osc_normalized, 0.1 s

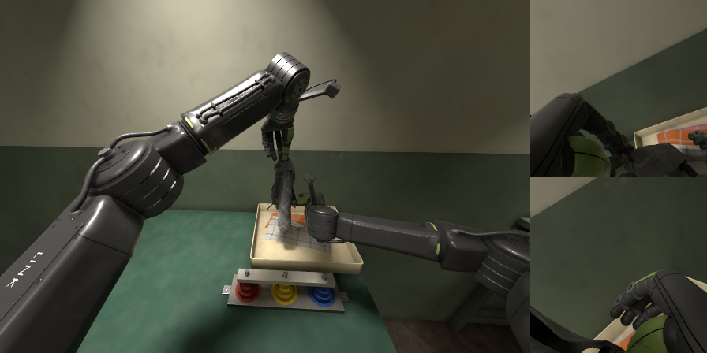R 643 -91 965, 72 53 -45, 59 -80 0, 32, tips 15 23 124, 21 70 125, 4 70 125, -12 71 122, -27 73 109. L 600 -33 1138, 5 -8 -100, -98 -20 -3, 0, tips 16 -40 125, 22 -51 126, 8 -51 125, -12 -47 122, -27 -49 110. Base. Camera 115 2 1309, 90 4 -44, 4 -100 0

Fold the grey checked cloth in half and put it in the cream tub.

[0.000, 0.000, 0.000, 0.000, 0.000, 0.000, 0.33, 0.000, 0.000, 0.000, 0.000, 0.000, 0.000, 0.000, 0.000, 0.000, 0.000, 0.000, 0.000, 0.000, 0.000, 0.000, 0.000, 0.000, 0.000, 0.000, 0.000, 0.000, 1.00, 0.000, 0.000, 0.000, 0.000, 0.000, 0.000, 0.000, 0.000, 0.000, 0.000, 0.000, 0.000, 0.000, 0.000, 0.000, 0.000, 0.000, 0.000]
